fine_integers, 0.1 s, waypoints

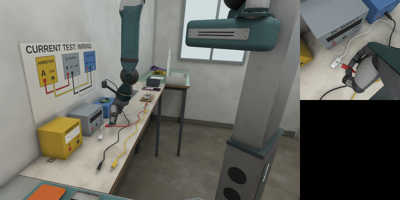R 352 359 48, -31 54 -78, 74 -38 -56, 0, tips 18 36 106, 19 55 108, 7 45 63. Base. Camera -238 698 412, 68 -65 -33, -68 -73 4
35169,35885,4844,-21690,-11695,205,0,1768,3555,10589,1864,5541,10775,670,4462,6311,0,0,0

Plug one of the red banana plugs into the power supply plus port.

35935,35960,4866,-22521,-9595,433,0,1855,4232,10274,1965,4948,10425,669,4414,6363,93,0,-4
